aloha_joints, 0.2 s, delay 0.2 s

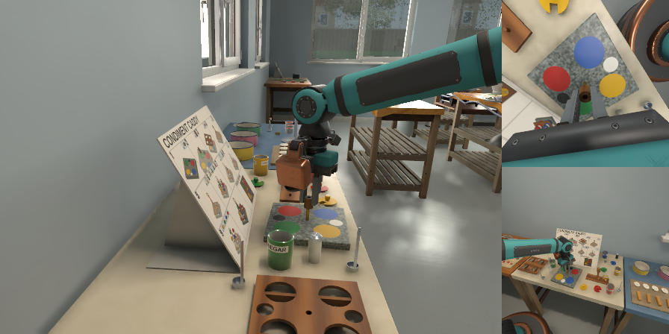R joints 24 -7 115 0 71 -92, 527 -211 78, 0 0 -100, -93 38 0, 19. Camera 503 576 408, 20 -93 -31, -98 -21 1
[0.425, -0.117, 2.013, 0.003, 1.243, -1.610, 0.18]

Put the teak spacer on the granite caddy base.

[0.426, -0.114, 2.019, 0.003, 1.235, -1.448, 0.00]
